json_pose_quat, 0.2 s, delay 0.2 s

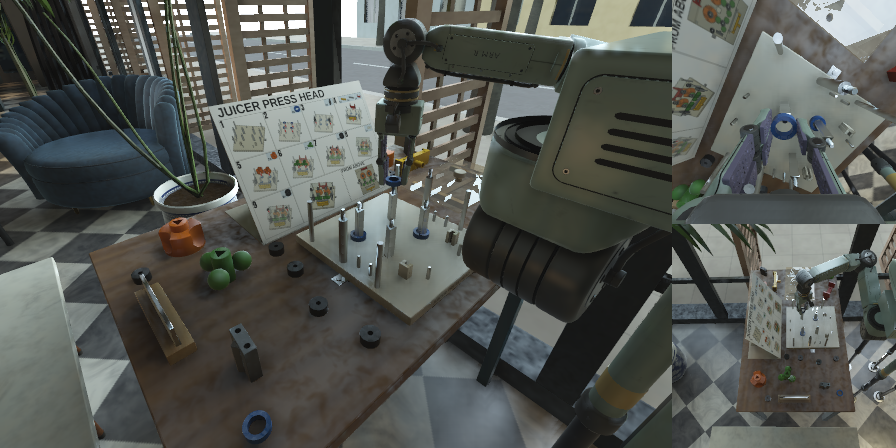R 564 -192 132, 0 0 -100, -86 -50 0, 31. Base. Camera 162 317 422, 64 -55 -54, -66 -75 -1
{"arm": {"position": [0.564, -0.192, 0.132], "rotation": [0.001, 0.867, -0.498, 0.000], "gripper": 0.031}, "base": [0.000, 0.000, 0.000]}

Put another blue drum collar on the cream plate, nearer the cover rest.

{"arm": {"position": [0.564, -0.194, 0.115], "rotation": [0.001, 0.867, -0.499, 0.001], "gripper": 0.023}}
